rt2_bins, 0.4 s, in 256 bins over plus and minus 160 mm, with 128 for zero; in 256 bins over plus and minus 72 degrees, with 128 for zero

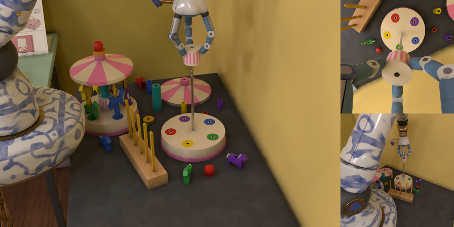R 525 85 298, -1 -10 -99, 90 44 -5, 41, tips 0 -28 147, 25 15 146, -25 15 146. Base. Camera 313 -905 759, 12 83 -55, 98 -18 -4

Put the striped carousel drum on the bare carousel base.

0 128 128 114 128 128 130 208 128 128 128 128 128 128 128 128 128 128 128 128
